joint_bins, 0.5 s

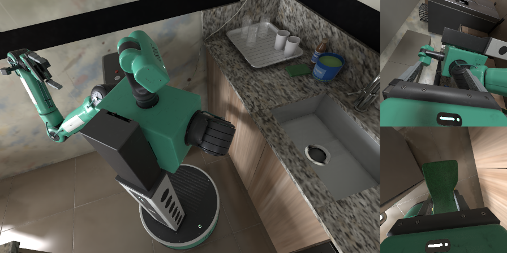R joints 36 -8 -83 42 36 -58 27, 500 103 439, 9 3 -100, 55 -83 2, 51. L joints 143 134 -67 125 21 100 -103, -8 410 1284, -11 -99 -2, -7 2 -100, 110. Torso joints 590. Camera -299 -399 1757, 49 34 -80, 46 -88 -9

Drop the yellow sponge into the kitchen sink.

156 130 135 156 139 88 128 116 128 129 128 128 128 128 128 255 129
